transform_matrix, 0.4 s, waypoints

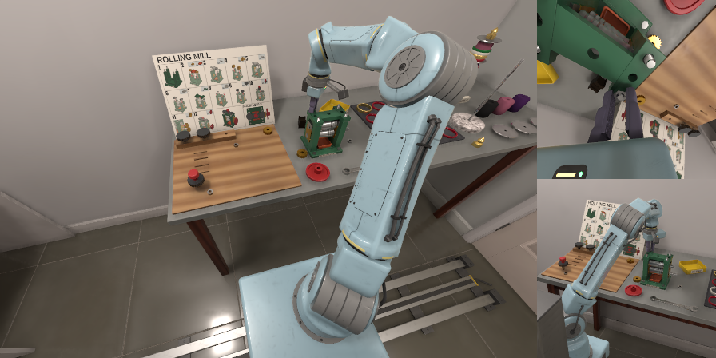R 586 -136 161, 0 0 -100, -73 68 0, 16. Base. Camera 13 166 557, 61 -16 -78, -25 -97 0
matrix: -0.679 -0.734 0.005 0.586 -0.734 0.679 0.003 -0.136 -0.006 -0.001 -1.000 0.161; gripper: 0.016
base: 0.000 0.000 0.000

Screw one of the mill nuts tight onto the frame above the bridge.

matrix: -1.000 0.019 0.002 0.593 0.019 1.000 0.003 -0.133 -0.002 0.003 -1.000 0.161; gripper: 0.000
